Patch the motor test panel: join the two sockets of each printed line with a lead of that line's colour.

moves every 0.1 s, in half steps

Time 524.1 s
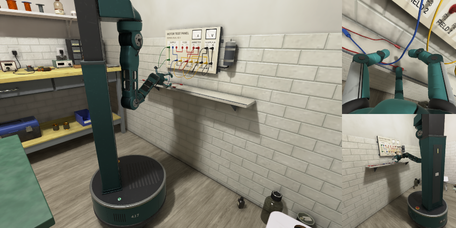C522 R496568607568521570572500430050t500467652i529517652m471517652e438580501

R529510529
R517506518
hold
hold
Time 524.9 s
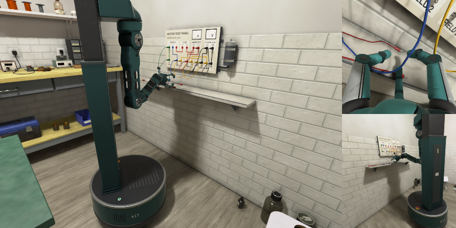C522 R500569611568521570572500430043t500471652i526515652m474515652e441581505

Rt500505500i496498500m504498500
Rt500505500i496498500m504498500
Rt500505500i496498500m504498500
Rt500505500i496498500m504498500
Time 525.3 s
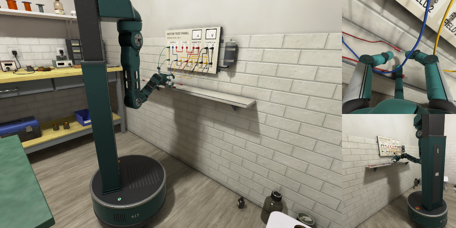C522 R500569611568521570572500430032t500477652i521512652m478513652e441581505

Rt500505500i496498500m504498500
Rt500505500i496498500m504498500
Rt500505500i496498500m504497500
Rt500505500i496498500m504497500
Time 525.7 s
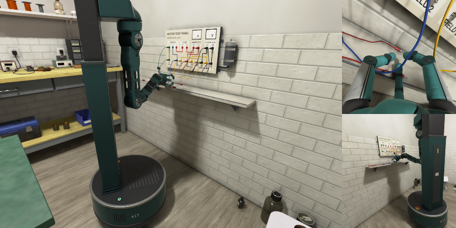C522 R500569611568521570572500430021t500484652i517510652m482510653e441581505

Rt500505500i496498500m504497500
Rt500504500i496498500m505497500
Rt500503500i496498500m505497500
Ri496497500m505497500
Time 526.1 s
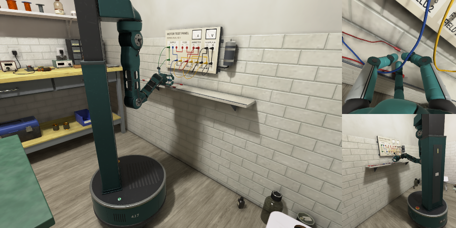C522 R500569611568521570572500430009t500489652i513507653m488507653e441581505

Rt500503499i497498498m503498498
Rt500506497i493496496m507496496
Rt500499500i499499500m501500500
Rt500498501
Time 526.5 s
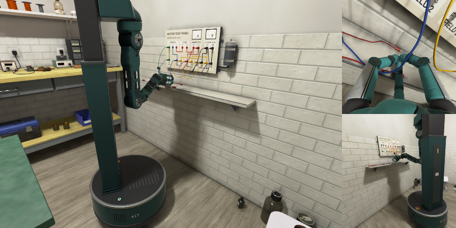C522 R500569611568521570572500430002t500491652i508505651m492505652e441581505

Rt500498501
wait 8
R502500501
R500500500
R493496496
R485494490
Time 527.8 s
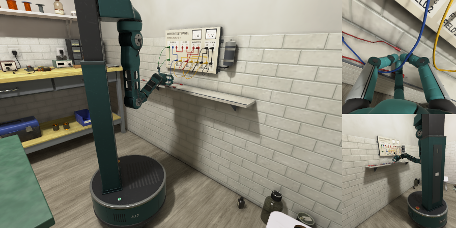C522 R499569610568521570572500430004t500490652i509505652m491505652e441581505

R473488483
R463484476
R456480469
R453478467500502500500
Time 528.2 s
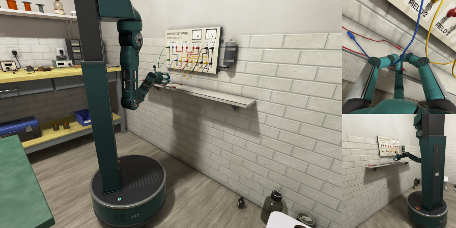C522 R492566606568521570572500430004t500490652i509505652m491505652e438580499

R455474470501504498500
R459466475503508495500
R467454485507514493500
R471440493510518488500
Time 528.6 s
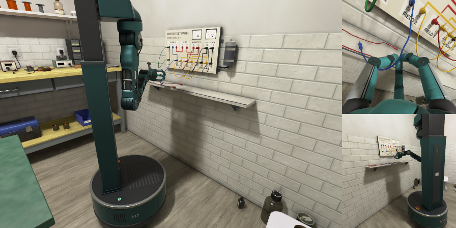C522 R483557600574516565566500425004t500490652i509505652m491505652e439579492

R477430499514522485500
R478424500517524485500
R481422500519526486500
R481422500519526486500
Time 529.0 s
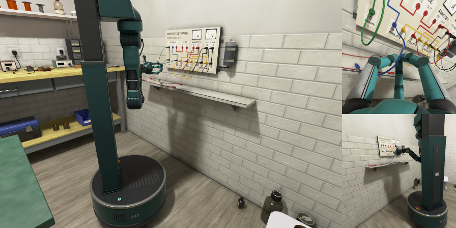C522 R478540600585500552552503415004t500490652i509505652m491505652e444581501

R481426500516526487500
R481430497516526487500
R483442496512522489500
R488456497510516492500
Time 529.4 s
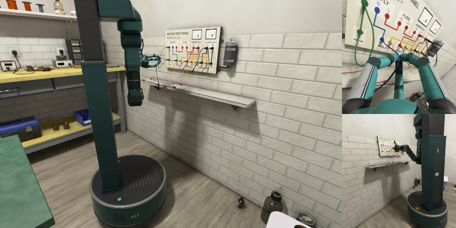C522 R475527599592489538539508408004t500489653i509505652m491505652e442581515

R494476498
hold
hold
Rt500502499
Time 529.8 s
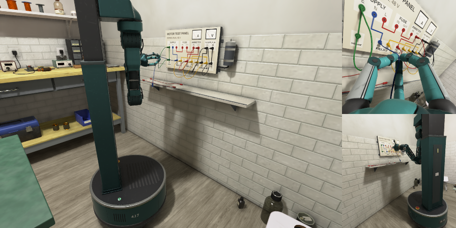C522 R474524599593487535536510407005t500489653i509505652m491505652e440581518

hold
hold
Rt500502499
hold
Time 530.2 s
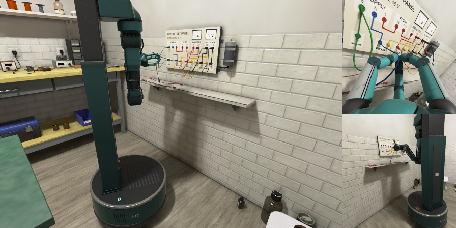C522 R474524599593487535536510407005t500489653i509505652m491505652e441581518

Ri499499500
R498502499
R499512497497496501500t500503499
R501526498495492504500
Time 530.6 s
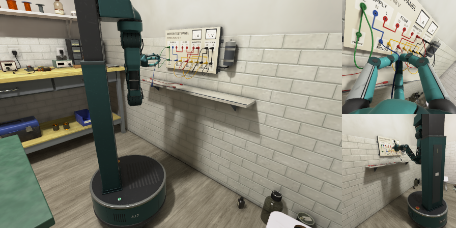C522 R474526599592488537538509408004t500489653i509505653m491505652e441581517

R501544498491486506500
R501560498489482510500
R501570498487480513500
R501572498486478515500
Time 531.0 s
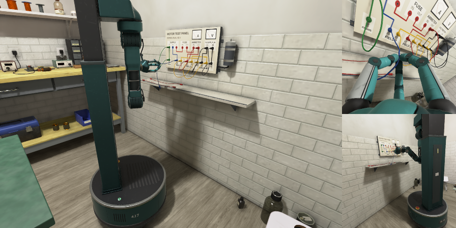C522 R474540599587498549549504413004t500490652i509505653m491505652e444581505

R501572498485478512500
R501572498485478512500
R501574498484476513500
R499572497485478512500
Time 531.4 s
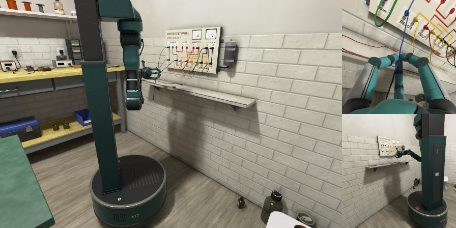C522 R474555599577512562563500422004t500490653i510506653m491505652e445579492

R501570498488480511500
R503570502491484511500t500501499
R507568504493490507500i498499499
R509566508494494506500
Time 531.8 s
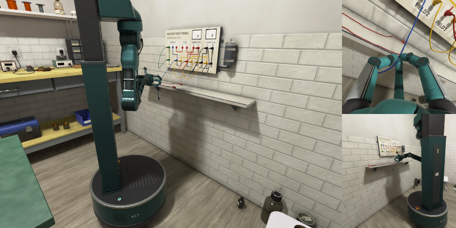C522 R476570600570520568570500429005t500489653i510506653m491505653e441578485

R511564512
R510564514497500501500i497498499
R512564515t500503499
R512562515497500501500i499499499
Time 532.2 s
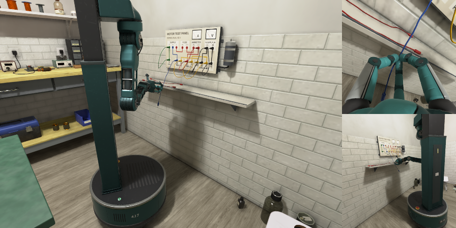C522 R478584603570522568570499429002t500491652i507504652m491505652e439578486

R515554514t500501500i501501500
R516546515t500499500
R520536518
R518532519
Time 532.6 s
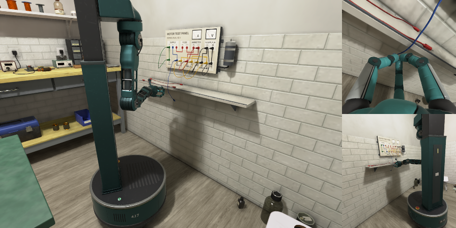C522 R482593606570522568570499429003t500490652i509505652m491505652e439579489

R518528519
R518526516
R516522513500502500500
R512516510t500495500i504502500m496502500
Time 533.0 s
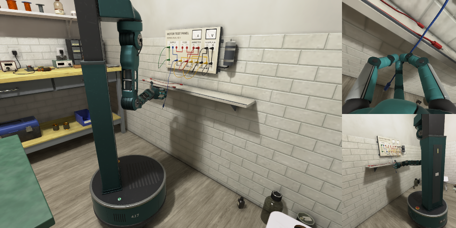C522 R485598609570522568569499428004t500490652i509505652m491505652e439580494

Rt500490500i509505500m491505500
Rt500489500i510506500m490506500
hold
hold
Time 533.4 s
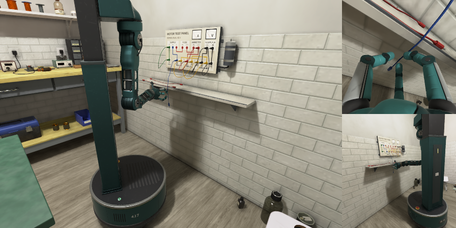C522 R486599610570522568569499428026t500478652i518511652m481511652e439580495

hold
hold
hold
hold
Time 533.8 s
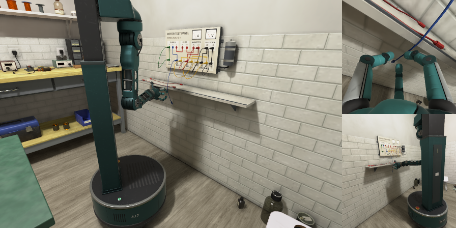C522 R486599610570522568570499428028t500478652i519511652m481511652e439580495

hold
hold
hold
hold
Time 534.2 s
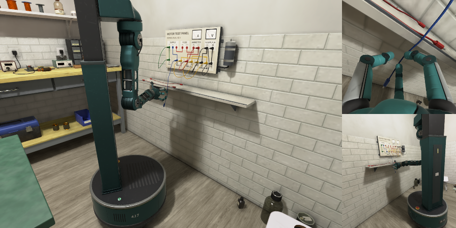C522 R486599610570522568570499428028t500478652i519511652m481511652e439580495

R494506494492494495500
R488514490483488486500
R484518485470478476500
R482522484458470465500
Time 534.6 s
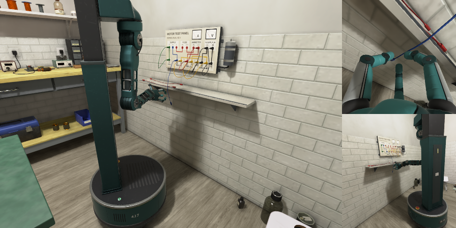C522 R483602607565525572576478439028t500478652i519511652m481511652e438579493

R486520488449464457500
R494518494446460455500
R502516497443458456500
R504516498441456455500
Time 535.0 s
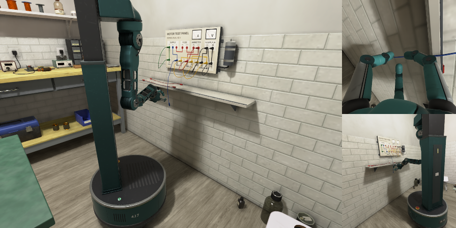C522 R482606606552535578573435480028t500478652i519511652m481511652e438580496

R505514496440456456500
R506512494439456458500
R507508493440458461500
R506506494444460466500
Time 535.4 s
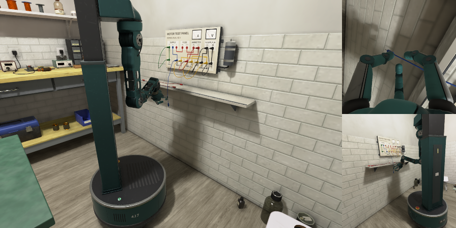C522 R483608605541553574547418533028t500478652i519511652m481511652e443581508

R503502495453468474500
R502502494464478481500
R501500496480488490500
hold
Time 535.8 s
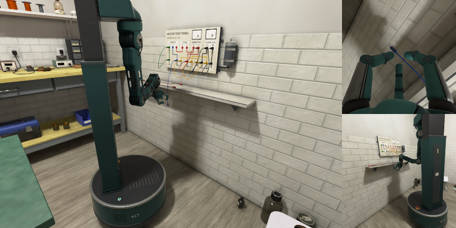C522 R483609604538564567531423556028t500478652i519511652m481511652e446581516

hold
hold
hold
hold
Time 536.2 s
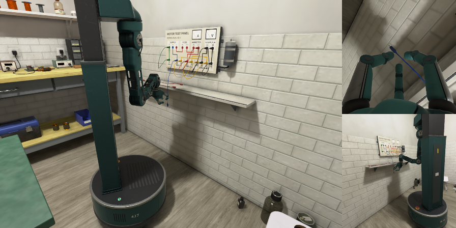C522 R483609604538564567532423556028t500478652i519511652m481511652e446581516

hold
hold
hold
R505508503i499500500m501500500
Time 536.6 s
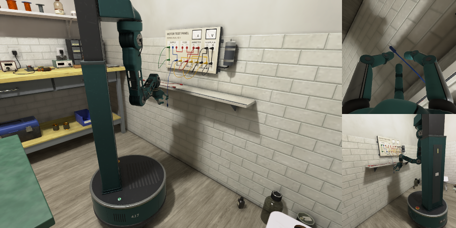C522 R483609604538564567532423555028t500478652i519511652m481511652e446581516

R512518508501500498500t500503499i495497498m505497498
R520528513504500498500t500501500i499500500m501499500
R523534515504500498500t500502500i497498499m503498499
R522532517504498498500t500500501i500500501m500500501
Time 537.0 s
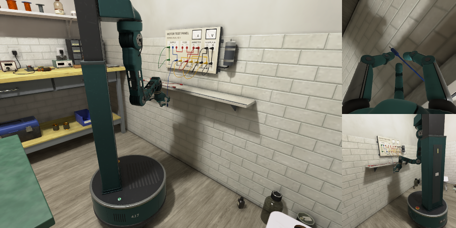C522 R487615607539562568530421554022t500480652i516510652m483510652e446581517

R518528519503498499500i499500500m501500500
R517524518t500504499i495497498m505497498
R511516517t500501500i499500500m501500500
R505508510t500504498i496498498m504498498
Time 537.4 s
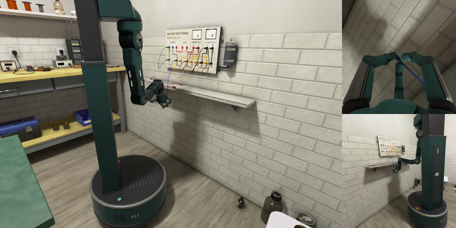C522 R490619610538561569530421553017t500482652i514508651m486508651e448580520

Rt500500501i502501502m498501502
Rt500502500i499499500m502499500
Rt500499501i501501501m499501501
Rt500504501i497498501m503498501
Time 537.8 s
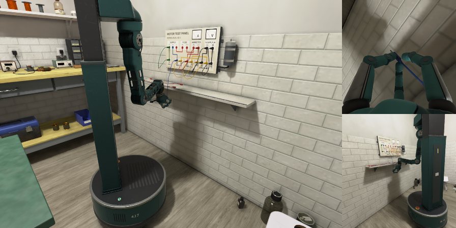C522 R490620611538561569530421553016t500483652i514508652m486508652e448580520

hold
Rt500505500i496498500m504498500
Rt500506500i495497500m505497500
Rt500506500i495497500m505497500
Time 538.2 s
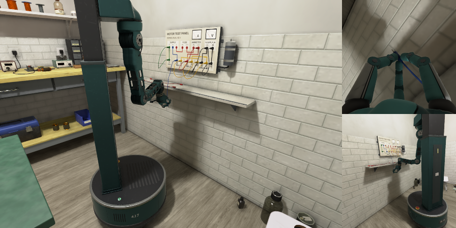C522 R490620611538561569530421553008t500489653i511506653m489506654e448580520

Rt500502499i497498499m503498499
Rt500504497i493496495m508496495
Rt500505496i492495494m508495494
Rm507496495
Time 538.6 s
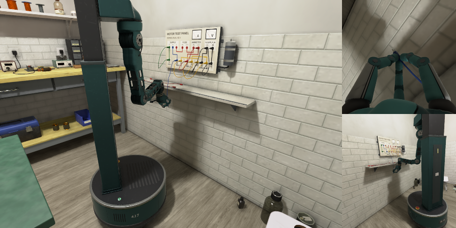C522 R490620611538561569530421553005t500490652i510506652m490506652e448580520

Rt500506498m508496496
Rt500506498
hold
hold
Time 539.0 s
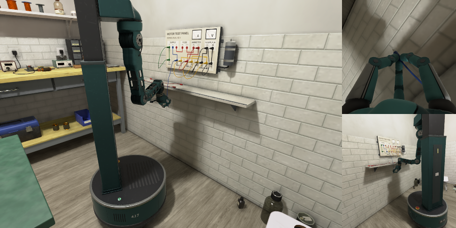C522 R490620611538561569530421553005t500490652i510506652m490506653e448580520

R496496495
R489490491503504499500
R482474488508512503500
R476452489514522504500
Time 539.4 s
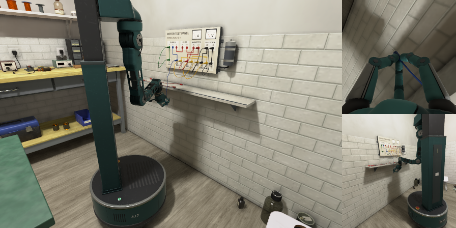C522 R488615609542559569534419548005t500490652i510506652m490506653e447581518

R472426489522536507500
R469408489529546510500
R469392489536554514500
R472384489541558517500
